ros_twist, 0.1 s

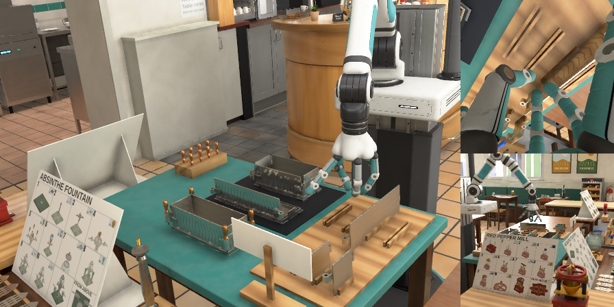R 525 132 957, 1 0 -100, 33 94 0, 20, tips 0 -18 147, 113 -37 129, 11 15 147, -11 14 147, -113 -37 129. Base. Camera 1520 599 1497, -70 -61 -37, -62 78 -9

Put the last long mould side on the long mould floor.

twist: {linear: {x: -0.029, y: 0.139, z: 0.002}, angular: {x: 0.02, y: 0.02, z: 0.58}}
gripper: {position: 0.020}
thumb: {thumb_x: 0.000, thumb_y: 0.000, thumb_z: 0.000}
index: {index_x: 0.000, index_y: 0.000, index_z: 0.000}
middle: {middle_x: 0.000, middle_y: 0.000, middle_z: 0.000}
ring: {ring_x: 0.000, ring_y: 0.000, ring_z: 0.000}
little: {little_x: 0.000, little_y: 0.000, little_z: 0.000}
cmd_vel: {linear: {x: 0.000, y: 0.000}, angular: {z: 0.00}}
